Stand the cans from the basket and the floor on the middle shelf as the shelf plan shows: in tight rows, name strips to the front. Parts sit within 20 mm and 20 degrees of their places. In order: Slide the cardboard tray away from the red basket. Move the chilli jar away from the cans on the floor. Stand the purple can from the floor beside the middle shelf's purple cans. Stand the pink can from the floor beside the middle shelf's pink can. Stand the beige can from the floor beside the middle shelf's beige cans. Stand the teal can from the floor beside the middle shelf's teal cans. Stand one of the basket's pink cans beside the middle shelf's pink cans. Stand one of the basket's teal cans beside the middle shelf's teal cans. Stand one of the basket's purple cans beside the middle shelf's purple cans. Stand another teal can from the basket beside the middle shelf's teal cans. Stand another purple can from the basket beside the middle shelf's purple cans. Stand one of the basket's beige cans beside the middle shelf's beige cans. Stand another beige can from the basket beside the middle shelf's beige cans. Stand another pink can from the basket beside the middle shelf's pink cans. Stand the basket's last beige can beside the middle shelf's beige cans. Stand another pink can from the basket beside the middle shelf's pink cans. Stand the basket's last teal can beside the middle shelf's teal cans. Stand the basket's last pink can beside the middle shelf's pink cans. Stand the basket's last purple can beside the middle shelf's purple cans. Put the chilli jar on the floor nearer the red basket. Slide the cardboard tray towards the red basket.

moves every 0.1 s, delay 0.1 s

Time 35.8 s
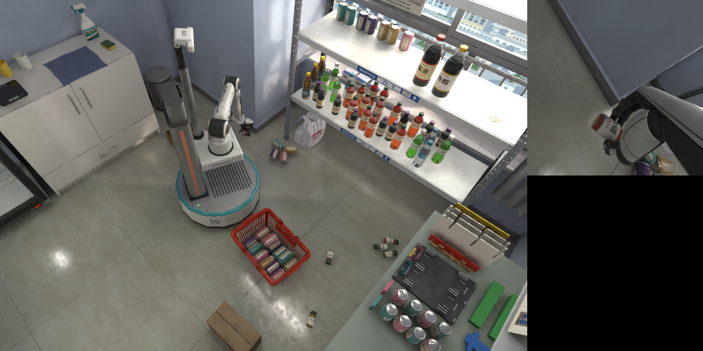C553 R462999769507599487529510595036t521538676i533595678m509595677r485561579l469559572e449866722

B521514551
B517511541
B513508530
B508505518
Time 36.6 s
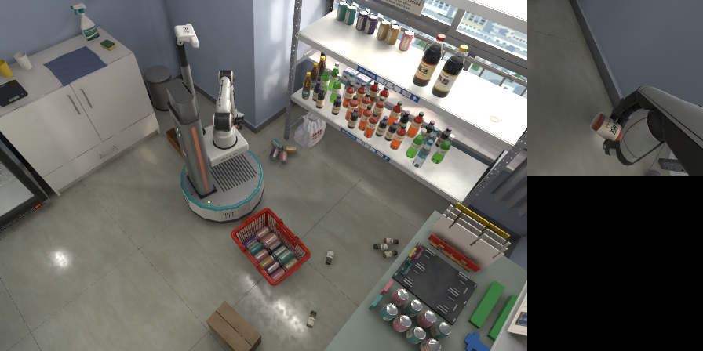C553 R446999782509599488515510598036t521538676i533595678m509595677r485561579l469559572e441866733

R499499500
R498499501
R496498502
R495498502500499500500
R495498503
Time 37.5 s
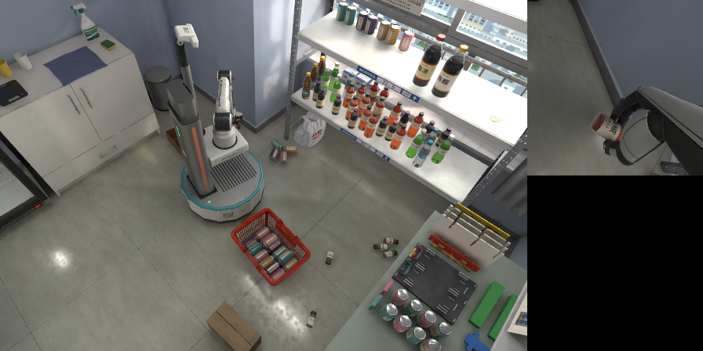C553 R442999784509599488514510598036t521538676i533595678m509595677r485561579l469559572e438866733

R494497503
R493498503501499500500
R493498503t502530491i499484496m499485494
R494498502500499500500
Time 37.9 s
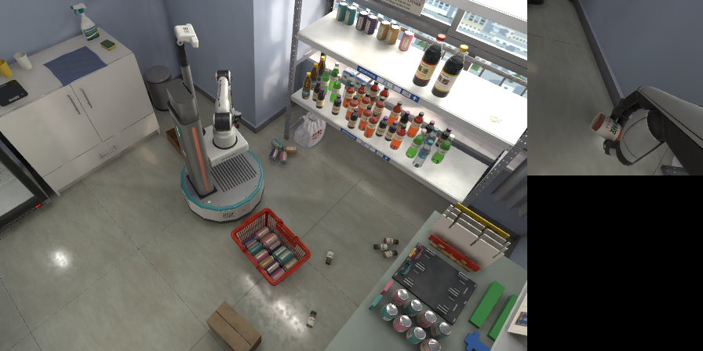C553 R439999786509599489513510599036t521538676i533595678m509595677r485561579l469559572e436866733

R494497502
R493497502
R493498502500499500500
R494498502
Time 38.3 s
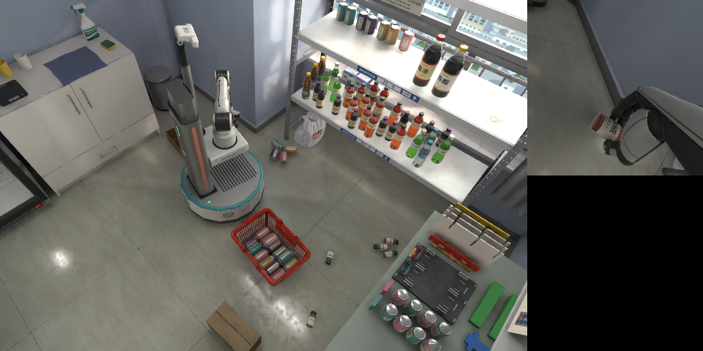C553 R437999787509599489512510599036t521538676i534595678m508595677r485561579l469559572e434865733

R495498502t503529491i498485496
R494498503
R494499502500499500500
R495499501t503528492
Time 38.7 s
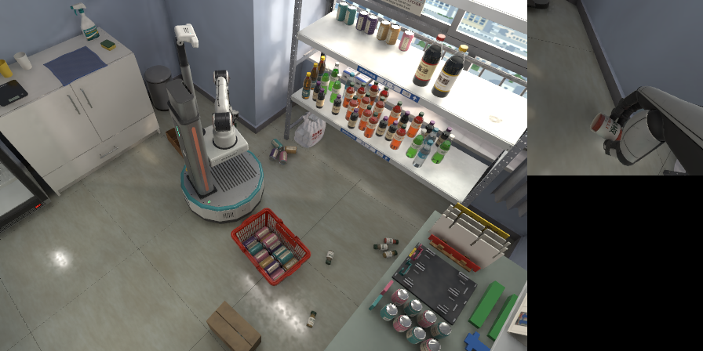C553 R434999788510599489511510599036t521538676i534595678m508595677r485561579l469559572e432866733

R496499501
R496500502
R496500501
R497500501
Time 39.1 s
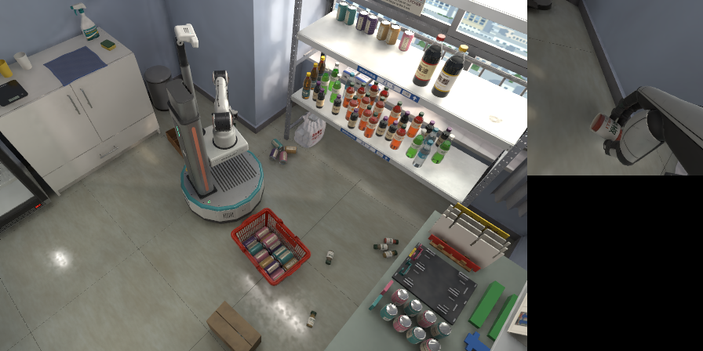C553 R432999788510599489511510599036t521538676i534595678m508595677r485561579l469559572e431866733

R498501501
R499502500
R499504500
R499516500501499500500
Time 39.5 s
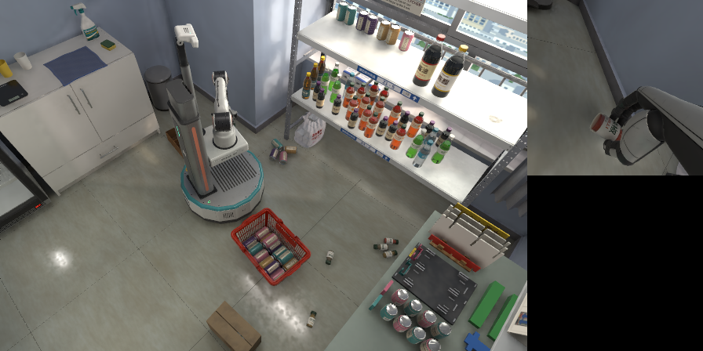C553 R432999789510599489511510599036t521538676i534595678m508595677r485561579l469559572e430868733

R500528500
R500529499
R500520500
R500509499
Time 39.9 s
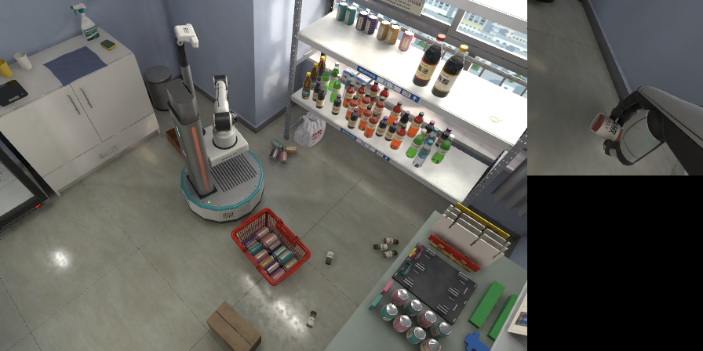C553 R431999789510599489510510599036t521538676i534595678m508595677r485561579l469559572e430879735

R500502499
hold
hold
hold
hold
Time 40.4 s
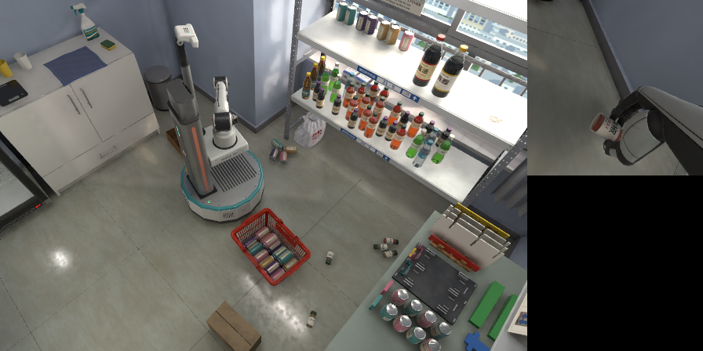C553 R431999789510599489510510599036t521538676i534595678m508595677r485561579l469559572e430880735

R500508500
R500518500
R501526499
R501528500
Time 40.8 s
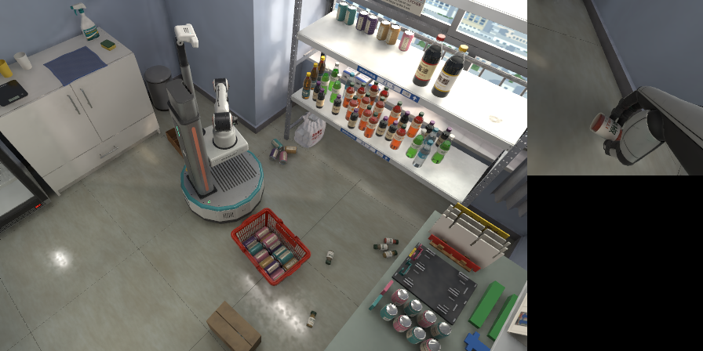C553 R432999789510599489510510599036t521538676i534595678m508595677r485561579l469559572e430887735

R500527500
R500523500
R500519500
R500516500
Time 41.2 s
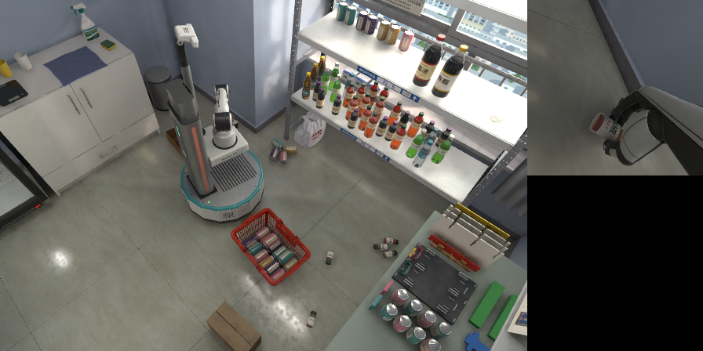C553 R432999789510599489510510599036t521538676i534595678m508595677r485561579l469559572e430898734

R500512500
R500509499
R500508500
R500507500
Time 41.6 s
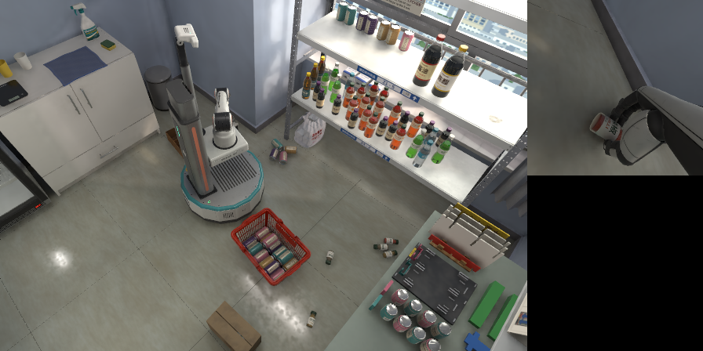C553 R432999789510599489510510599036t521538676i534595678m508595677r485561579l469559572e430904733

R500506500
R500505500
R500503500
hold
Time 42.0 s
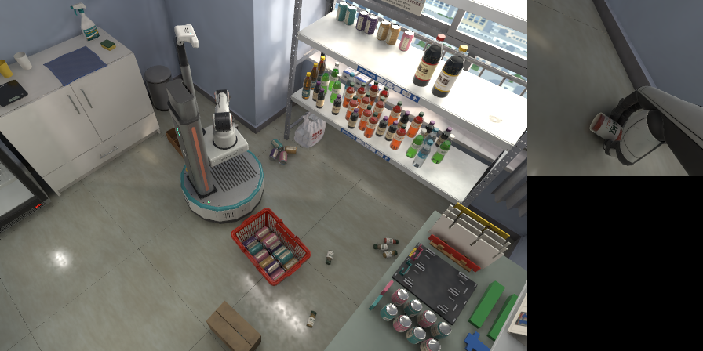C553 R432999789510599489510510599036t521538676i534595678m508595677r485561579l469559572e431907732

hold
hold
Rt503522494i498489497m500489496
R500498500t501507499i499496499m500496499
Rt500499500i500501500m500501500
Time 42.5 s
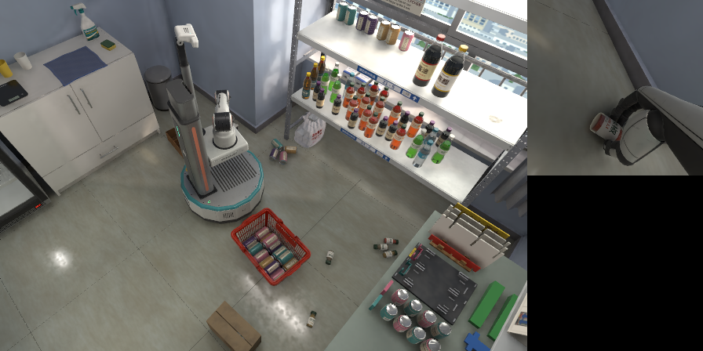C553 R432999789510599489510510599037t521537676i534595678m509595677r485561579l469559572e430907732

R500499500
R500499500t500499500i500502500m500502500
Rt500499500i500502500m500502500
Rt500494500i500506500m500506500r500499502l500499502
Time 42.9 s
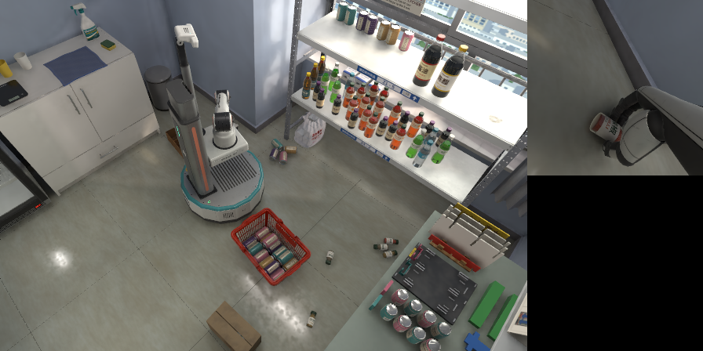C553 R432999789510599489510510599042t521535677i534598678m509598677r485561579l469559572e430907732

Rt500488500i500511500m500512501r500500505l500500504
Rt500486500i500514500m500515501r500497508l501497507
R500497500m500510500r500499504l501499504
R500491500m500504500r501496506l501498507
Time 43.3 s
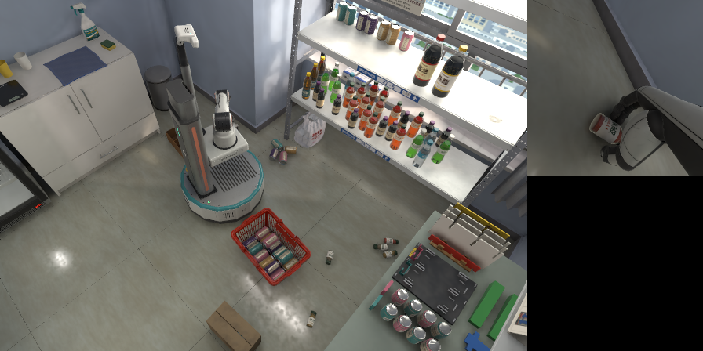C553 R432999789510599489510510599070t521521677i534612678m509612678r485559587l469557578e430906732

R500484500m500501500r500498507l501499505
R499477500l501498504
R499471500r500500503l501500502
R500461501499500500500l501500501
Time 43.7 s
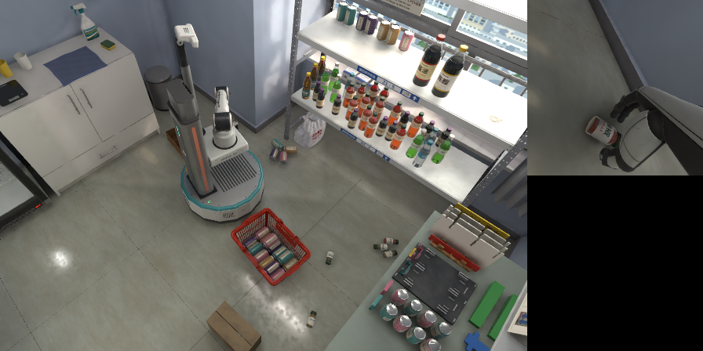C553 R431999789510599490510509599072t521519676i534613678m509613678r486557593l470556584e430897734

R500452500
R500447500r500500501
R500447499t500497500i500503500m500503500
R502452496498501500500
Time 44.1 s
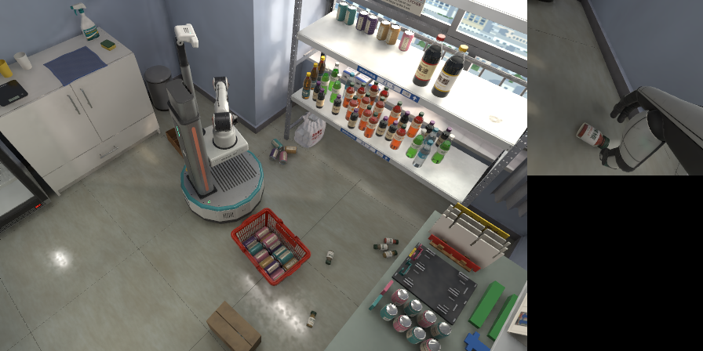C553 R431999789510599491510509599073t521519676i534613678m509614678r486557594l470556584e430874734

R505464489496501500500
R511478481495503500500
R516490475494505499500
R521498471494507498500
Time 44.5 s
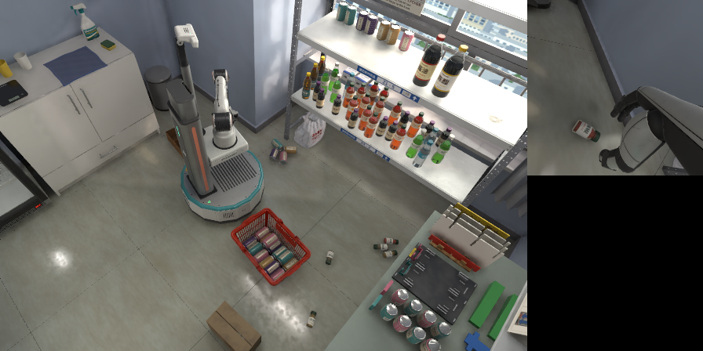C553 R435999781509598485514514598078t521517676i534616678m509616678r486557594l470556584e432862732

R525501470494509498500
R528502470495510498500
R530502471495511498500
R530503473495511497500
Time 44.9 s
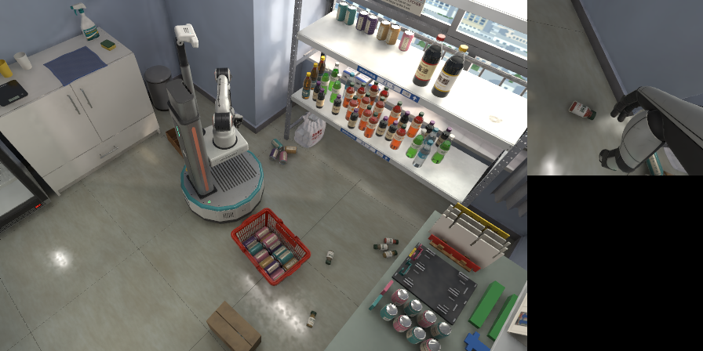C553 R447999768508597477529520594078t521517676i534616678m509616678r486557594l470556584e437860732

R531503474495512497500
R531503475496513497500
R531502477497513497500
R531501477497513496500
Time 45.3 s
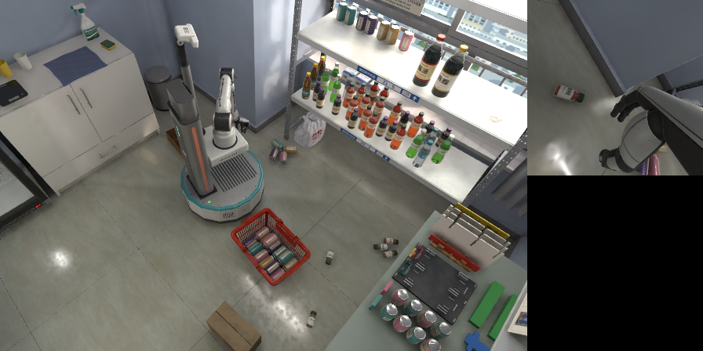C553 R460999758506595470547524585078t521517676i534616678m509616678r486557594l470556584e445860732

R530501477497513496500
R530501478497513496500
R530500480497513496500
R530499480497514496500
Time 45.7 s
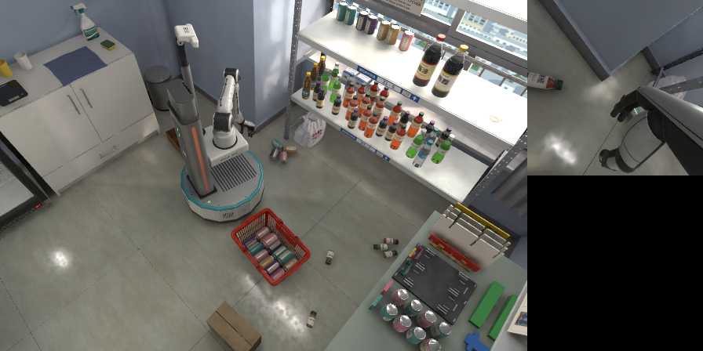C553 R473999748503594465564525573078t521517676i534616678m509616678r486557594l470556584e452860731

R529498481498514495500
R528498482498514495500
R527498483498514496500
R527497484498514496500
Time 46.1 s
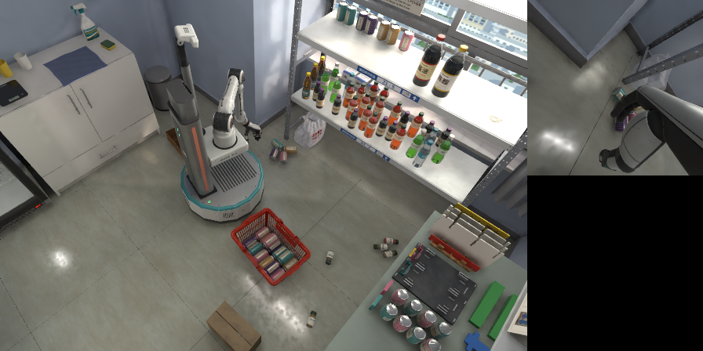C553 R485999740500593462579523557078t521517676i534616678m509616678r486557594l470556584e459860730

R526497485498514496500
R525497487499513496500
R525496488499513497500
R525496489499514497500
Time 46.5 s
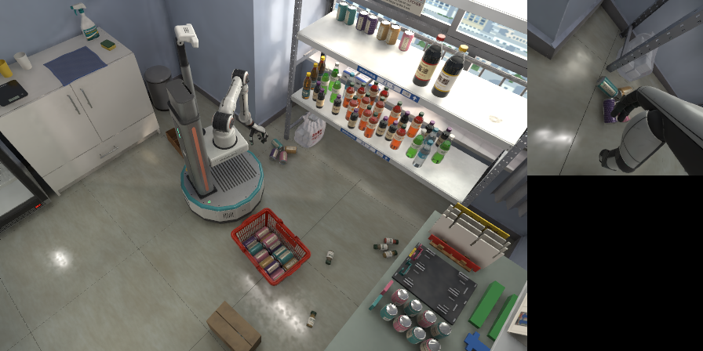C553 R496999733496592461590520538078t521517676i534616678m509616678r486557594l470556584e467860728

R524495491499514496500
R524495493500513496500
R524496495501512497500
R523496497501512497500
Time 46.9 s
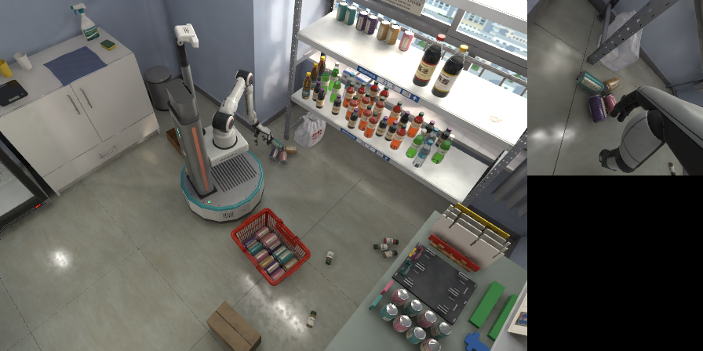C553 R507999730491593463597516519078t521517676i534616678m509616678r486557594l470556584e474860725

R523496500501512497500
R523497503502511497500
R523498505502510497500
R521499508503509497500
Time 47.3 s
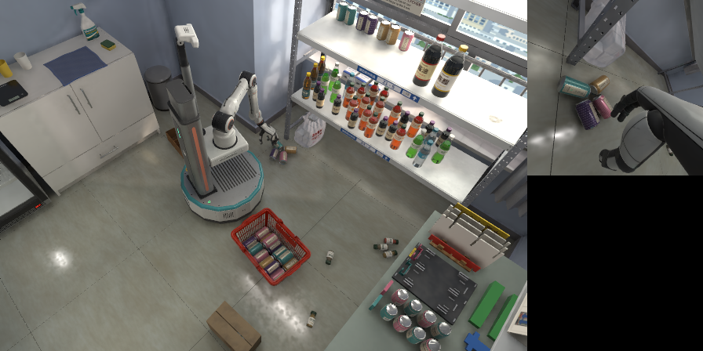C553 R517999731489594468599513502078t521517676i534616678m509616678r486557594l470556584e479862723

R520502511504508497500
R519507513504506497500
R516513513503504497500
R509525509502502498500
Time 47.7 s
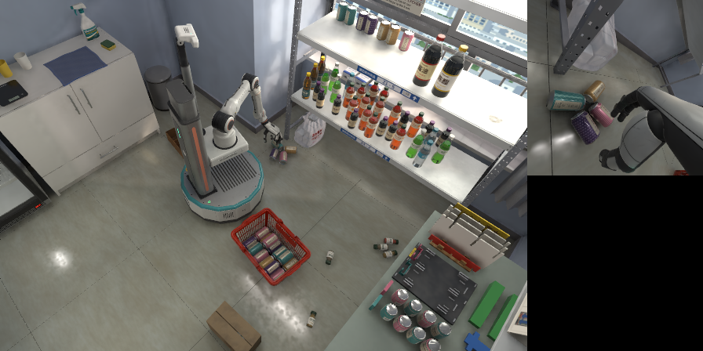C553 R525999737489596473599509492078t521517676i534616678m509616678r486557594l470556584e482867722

R502534504
R499531500
R499521500
R499510501
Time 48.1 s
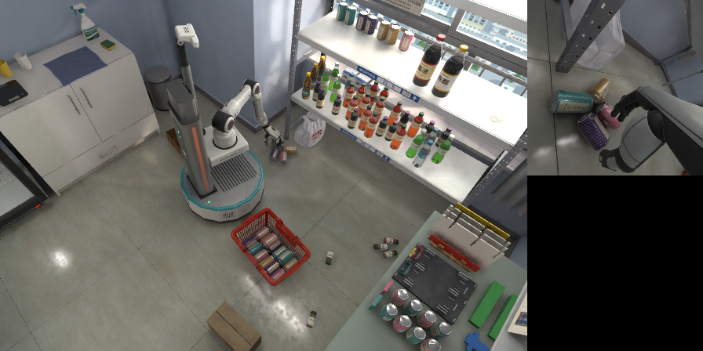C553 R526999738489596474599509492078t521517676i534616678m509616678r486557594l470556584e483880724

R499503500
hold
hold
R503508500
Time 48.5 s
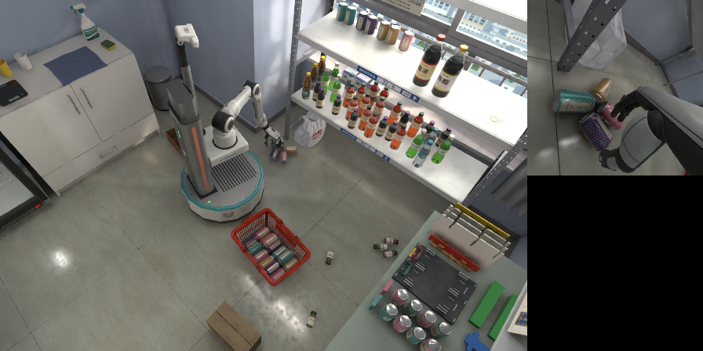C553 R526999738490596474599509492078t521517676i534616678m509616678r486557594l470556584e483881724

R506517500
R506523499
R506524500
R503523500
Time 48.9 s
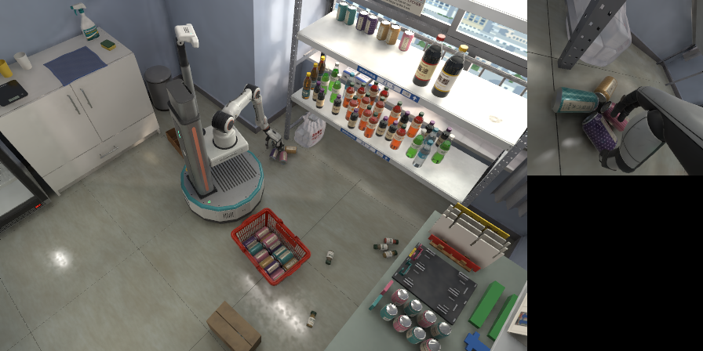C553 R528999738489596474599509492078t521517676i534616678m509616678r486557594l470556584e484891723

R501521500
R500517500
R498515500
R496512500
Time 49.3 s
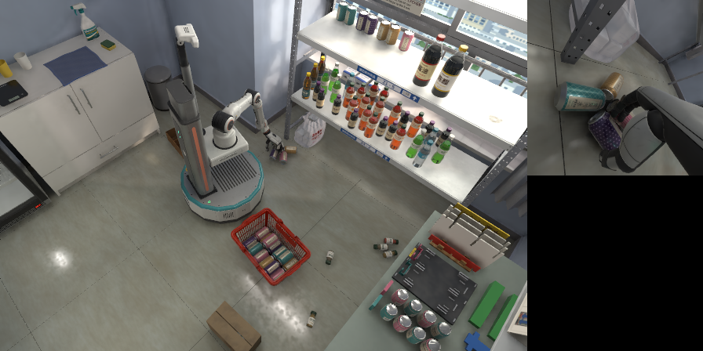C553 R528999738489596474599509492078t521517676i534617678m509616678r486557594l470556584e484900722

R493510500
R493508500
R494509499
R496506500
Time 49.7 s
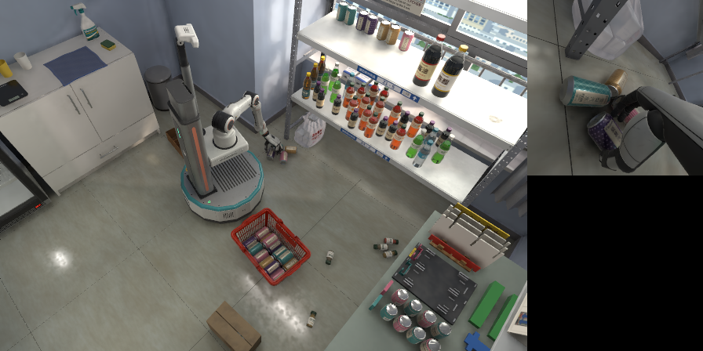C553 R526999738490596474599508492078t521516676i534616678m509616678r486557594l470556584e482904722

R496505501501500500500
R496505501
R497506500t500504500i500497500m500497500
R497506500t500509500i500492500m500492500
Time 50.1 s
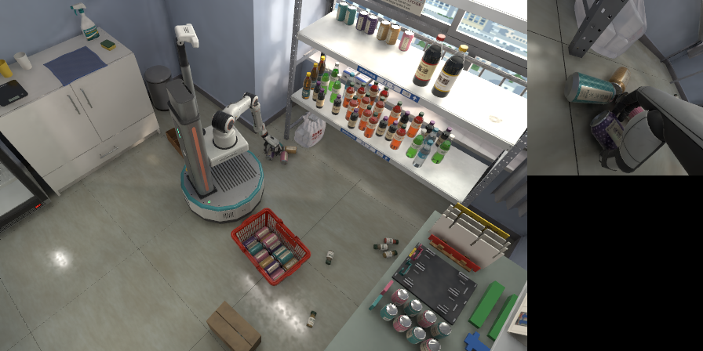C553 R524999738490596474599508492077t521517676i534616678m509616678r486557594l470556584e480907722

R497505500t500513500i500488500m500488500
Rt500511500i500488500m500488500
Rt501504500i499497500m500499500r500500499
Rt502521496i498491498m500494497r500501497l500500497
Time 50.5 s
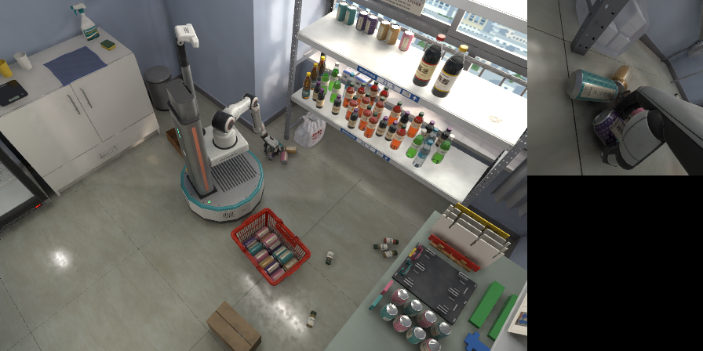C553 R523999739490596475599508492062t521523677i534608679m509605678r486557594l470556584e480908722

Rt503537491i498484497m500487495r500500496
Rt504541489i498480496m500483495r500500496l501501496
Rt504542488i498476495m499480494r500500496l501501496
Rm499479494r500500496
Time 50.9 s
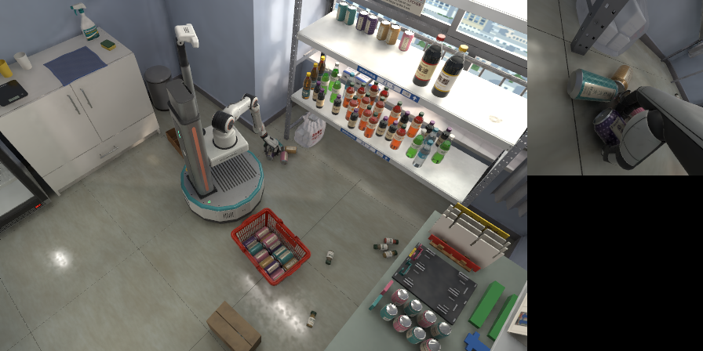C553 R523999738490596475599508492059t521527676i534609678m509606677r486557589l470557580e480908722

Ri498476495r500501496l500501497
Rr500501496l500501497
hold
Rr499501496l500501497
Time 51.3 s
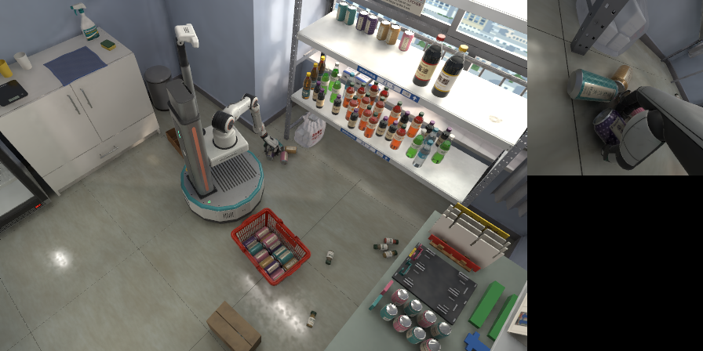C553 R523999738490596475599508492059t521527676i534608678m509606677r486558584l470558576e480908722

R500498501
Rr499501497l500501497
hold
Rr500502498
hold
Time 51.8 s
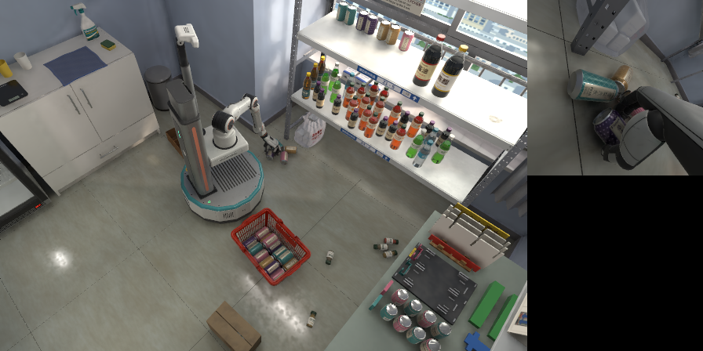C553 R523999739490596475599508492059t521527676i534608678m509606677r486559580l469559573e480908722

R500495500
R501488500
R501481500
R502478500
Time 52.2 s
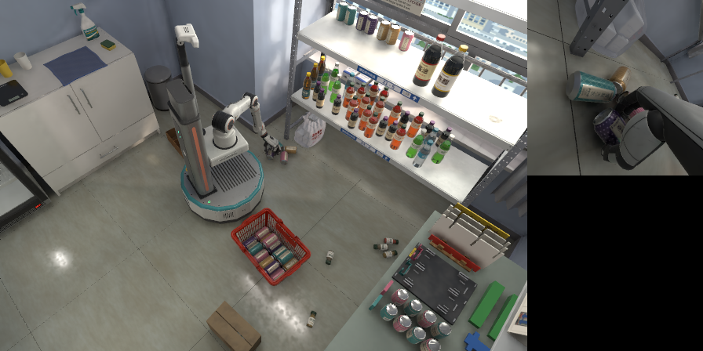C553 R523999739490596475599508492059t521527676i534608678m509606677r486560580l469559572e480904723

R502471500
R502461500
R502452501
R502448500
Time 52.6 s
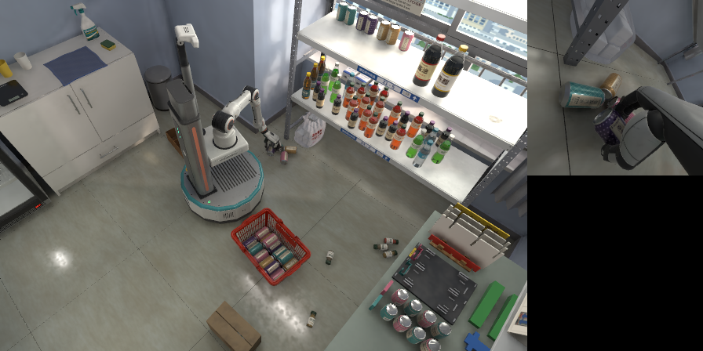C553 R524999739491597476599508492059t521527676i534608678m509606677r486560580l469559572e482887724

R502446500
R501446499
R501450500
R501454500500500501500
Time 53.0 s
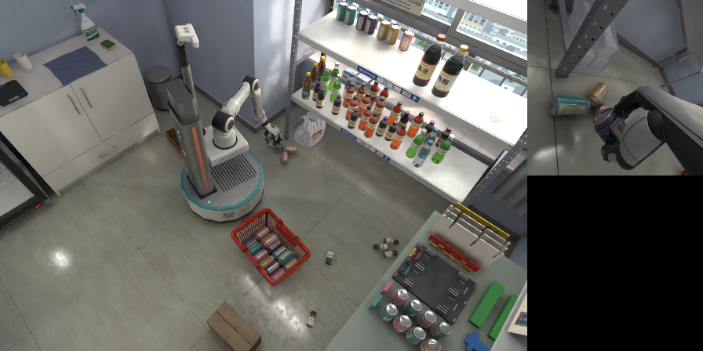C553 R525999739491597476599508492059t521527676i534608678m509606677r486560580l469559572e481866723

R501456501
R501457502500500500500
R501457503501500500500
R501456503502501500500
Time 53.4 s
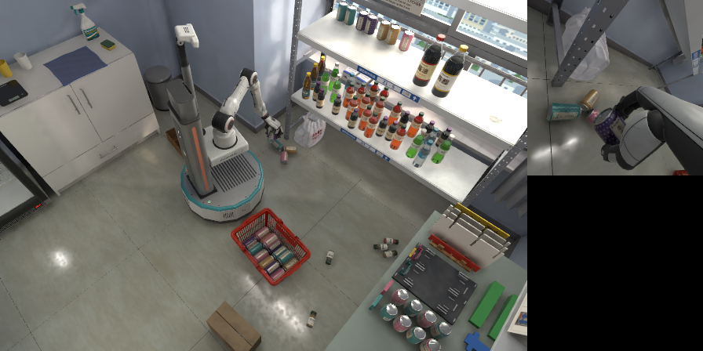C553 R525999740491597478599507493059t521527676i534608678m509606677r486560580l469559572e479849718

R501456503503501499500
R500456503503500499500
R499457503503500499500
R499457504504500499500
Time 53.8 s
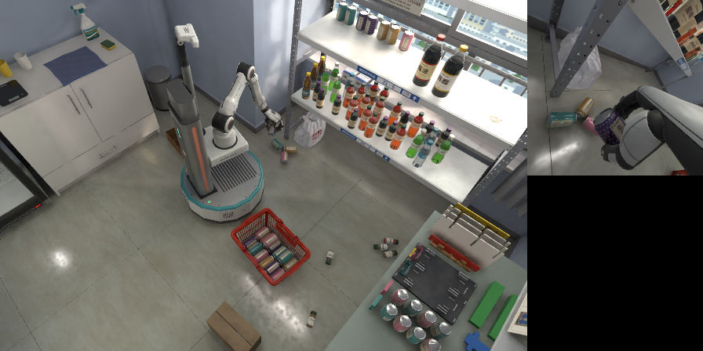C553 R525992742493598483600506492059t521527676i534608678m509606677r486560580l469559572e474833710

R498457504505500499500
R498458503505501499500
R498458502505501499500
R497458502505500499500
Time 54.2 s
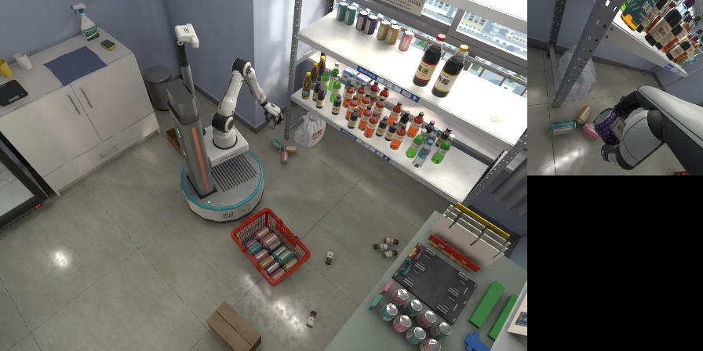C553 R524974744496600492600504492059t521527676i534608678m509606677r486560580l469559572e468819700

R496460501505500499500
R496460500505500499500
R495461499506500499500
R495461498506500498500
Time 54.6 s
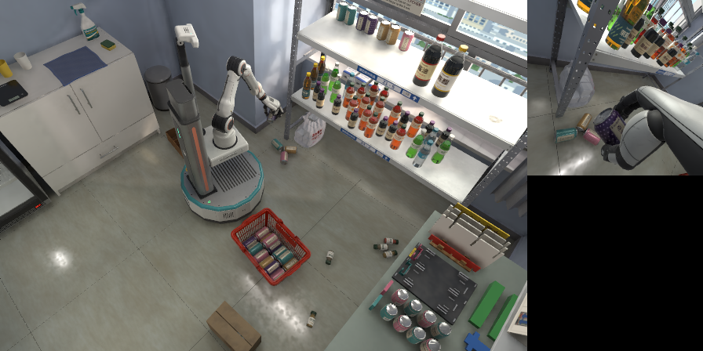C553 R523957744498600501600502492059t521527676i534608678m509606677r486560580l469559572e461808688

R494463497506500498500
R494464496506500499500
R493465495506500499500
R493466494506500499500
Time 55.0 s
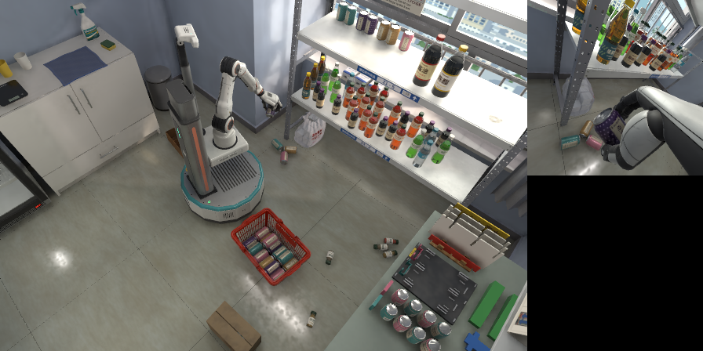C553 R520941743501599511600499492059t521527676i534608678m509606677r486560580l469559572e453801673

R492468493505500499500
R491469491505500499500
R491471490506500499500
R491473489506500498500
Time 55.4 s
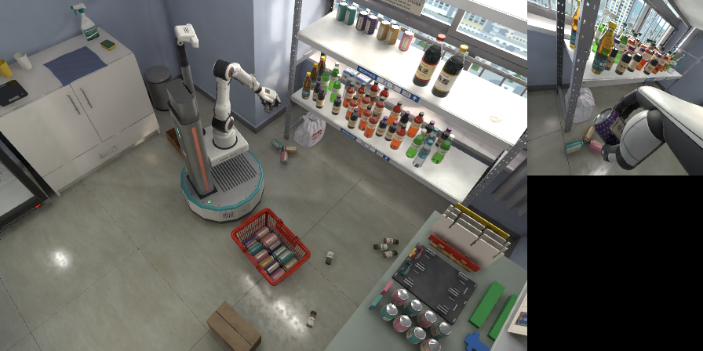C553 R516928740504598520600498492059t521527676i534608678m509606677r486560580l469559572e445796658

R491475488505500498500
R490477488505500499500
R491482489504500500500
R494488491503500500500
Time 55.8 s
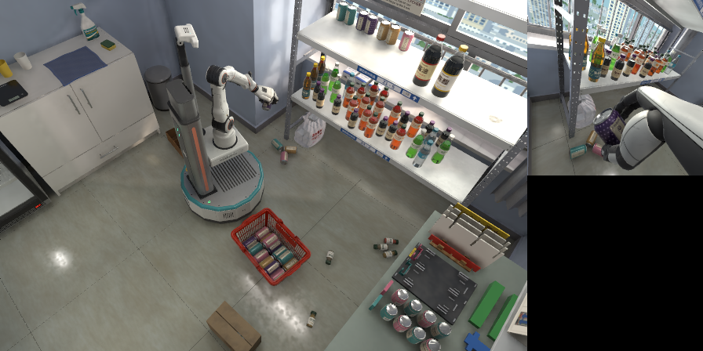C553 R512918736507596527600496492059t521527676i534608678m509606677r486560580l469559572e438795644

R497493494
hold
hold
R500499500
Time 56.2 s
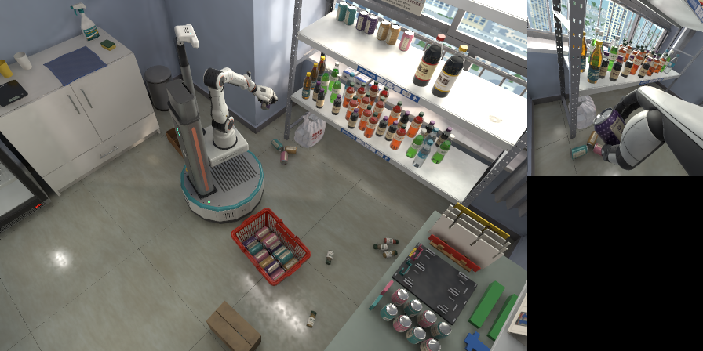C553 R511917734506596529600496492059t521527676i534608678m509606677r486560580l469559572e436795641

hold
hold
hold
R500499499
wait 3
B501500498
B504501489
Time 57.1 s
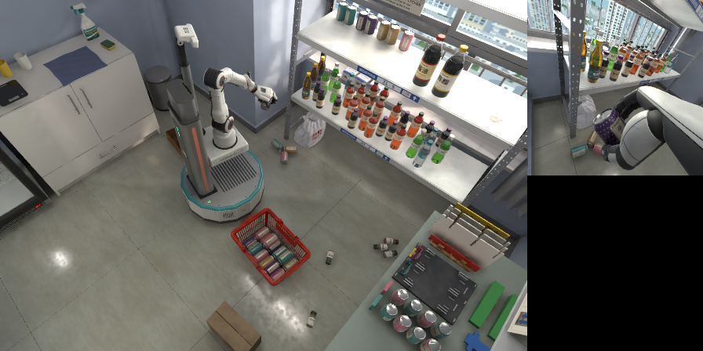C553 R511917734506596529600496491059t521527676i534608678m509606677r486560580l469559572e437795641

B509501476
B513501463
B517501452
B521502443
